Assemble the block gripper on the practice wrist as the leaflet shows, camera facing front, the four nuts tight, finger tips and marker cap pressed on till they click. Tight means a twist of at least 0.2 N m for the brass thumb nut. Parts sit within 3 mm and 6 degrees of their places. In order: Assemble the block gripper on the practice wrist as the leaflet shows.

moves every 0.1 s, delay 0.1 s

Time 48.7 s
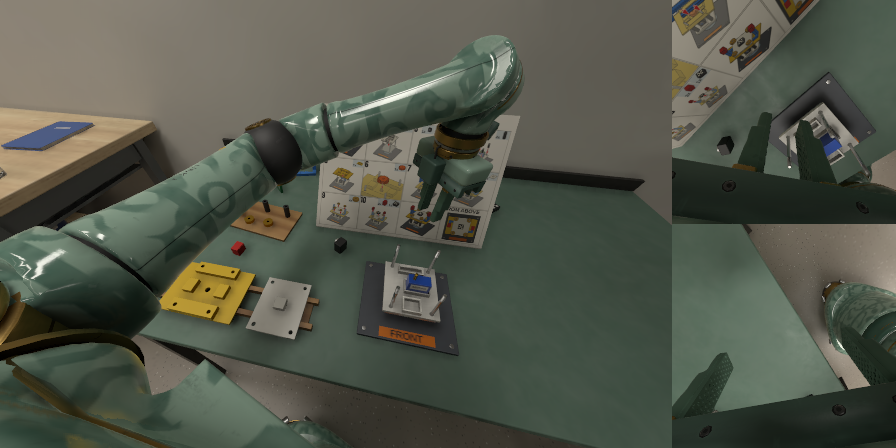C545 R610566247500600500448500415110e629535180 L546576328499600499538500407026e477543326 E529546

hold
hold
hold
L499497500500500500503
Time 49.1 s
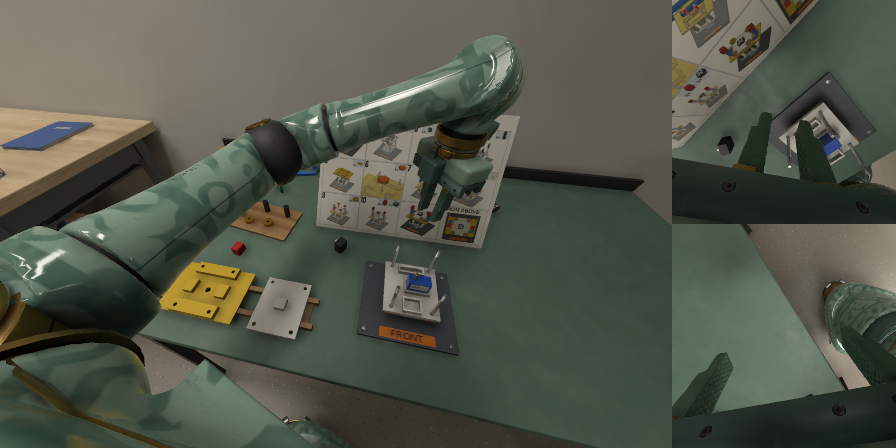C545 R610566247500600500448500415110e628535180 L546576328499600499538500407026e477543326 E529546

L500485499
L497472499500499500500
L480467501500491500500
L462471506500483500500
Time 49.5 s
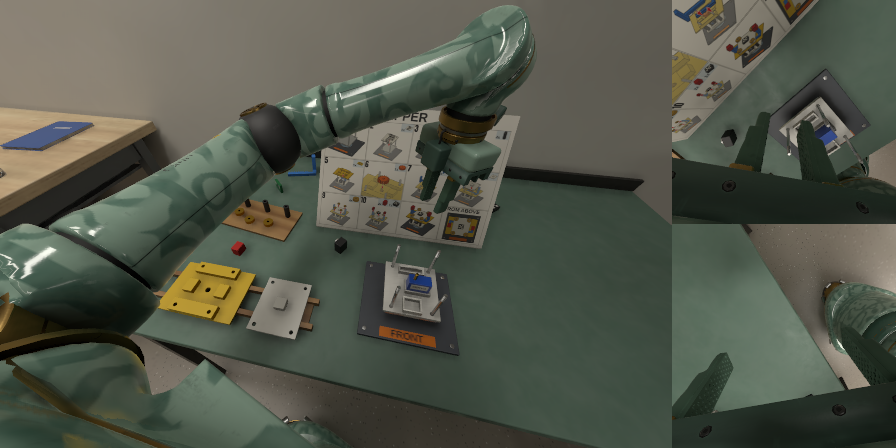C545 R610566247500600500448500415110e628535180 L543567328499600500543500410029e474535328 E529546

L452479513500479500500
L449485520500478500500
L450491525499479500500
L450494528499478501500
